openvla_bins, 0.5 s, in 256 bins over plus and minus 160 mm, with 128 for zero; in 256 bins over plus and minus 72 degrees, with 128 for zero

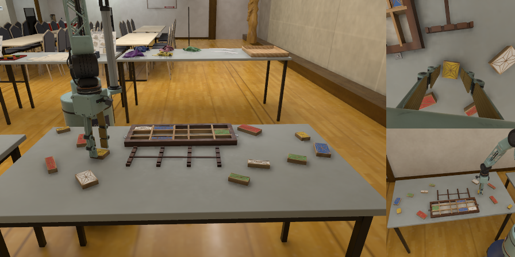R -394 77 1163, 0 91 41, -27 39 -88, 70. Base. Camera 585, 0 -91 -41

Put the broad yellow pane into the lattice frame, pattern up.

128 131 129 128 128 128 66 128 128 128
